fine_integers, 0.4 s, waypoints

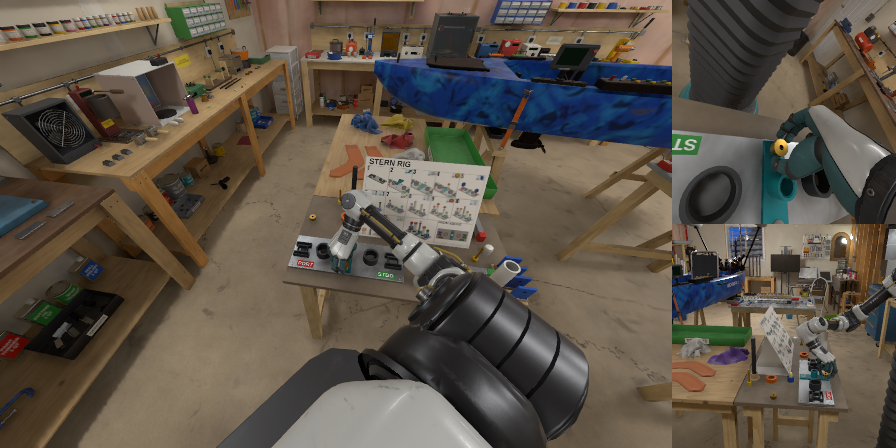R 345 -354 900, 0 0 -100, -25 97 0, 30, tips 15 25 125, 24 69 125, 6 70 125, -10 41 66, -22 39 60. Base. Head -41 47. Camera 51 -58 1546, 51 -45 -73, -66 -75 0
34534,-35394,90020,-3905,31168,66,2972,1523,2454,12467,2406,6901,12536,615,6950,12494,-1023,4053,6577,-2154,3865,5957,0,0,0,-7204,8170

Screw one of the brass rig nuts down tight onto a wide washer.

34488,-35370,89957,-4016,31163,55,1829,1516,2703,12396,2410,6054,12545,614,6270,12499,-1029,4060,6526,-2127,3862,5963,-1,2,1,-7175,8176
